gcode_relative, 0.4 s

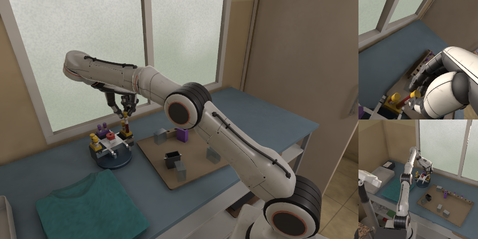R 749 -164 218, -3 -8 -100, -28 -96 9, 9, tips 21 50 177, 34 79 178, 9 82 177, -15 61 79, -31 60 72. Base. Camera 121 467 709, 42 -74 -52, -87 -50 1

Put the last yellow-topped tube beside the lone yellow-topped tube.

G91 G1 X0.2 Y0.5 Z-27.6 A0.0 B0.0 C0.0 S0.0
